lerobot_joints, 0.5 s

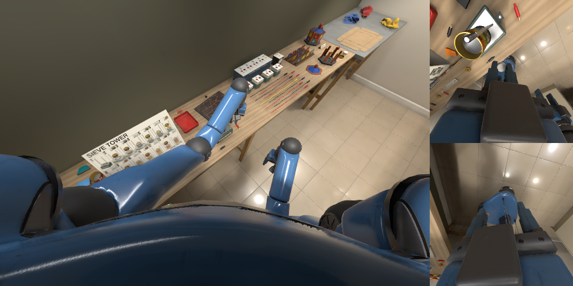R joints 14 -5 119 0 -113 11, 380 -293 99, 0 0 -100, -43 -90 0, 69. L joints -30 45 63 0 -108 20, 598 -77 202, 0 0 -100, -17 -99 0, 19. Torso joints 772. Base. Camera 96 3 840, 48 2 -87, 5 -100 0
{"right_j1.pos": 14.3, "right_j2.pos": -5.3, "right_j3.pos": 118.5, "right_j4.pos": -0.1, "right_j5.pos": -113.2, "right_j6.pos": 11.0, "right_grip.pos": 73, "left_j1.pos": -29.5, "left_j2.pos": 44.7, "left_j3.pos": 63.1, "left_j4.pos": -0.1, "left_j5.pos": -107.8, "left_j6.pos": 19.7, "left_grip.pos": 20, "t1.pos": 771.7, "forward.pos": 0.0, "left.pos": 0.0, "turn_left.pos": 0.0}

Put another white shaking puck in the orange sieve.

{"right_j1.pos": 14.3, "right_j2.pos": -5.3, "right_j3.pos": 118.5, "right_j4.pos": -0.1, "right_j5.pos": -113.2, "right_j6.pos": 11.0, "right_grip.pos": 73, "left_j1.pos": -23.1, "left_j2.pos": 45.6, "left_j3.pos": 63.1, "left_j4.pos": -0.1, "left_j5.pos": -108.7, "left_j6.pos": 13.2, "left_grip.pos": 0, "t1.pos": 771.7, "forward.pos": 0.0, "left.pos": 0.0, "turn_left.pos": 0.0}
